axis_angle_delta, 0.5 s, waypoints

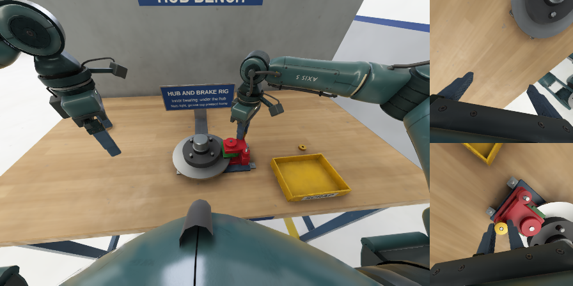R 463 -132 84, 0 1 -100, -77 63 0, 24. L 392 229 168, 0 0 -100, -87 -50 0, 110. Base. Head -5 46. Camera 110 -7 411, 69 -6 -72, -9 -100 0

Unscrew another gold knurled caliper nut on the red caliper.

right position: -0.1 0.0 0.0; rotation: -0.01 -0.01 -1.00 41.3; gripper: 4.1
left position: 0.0 0.0 0.0
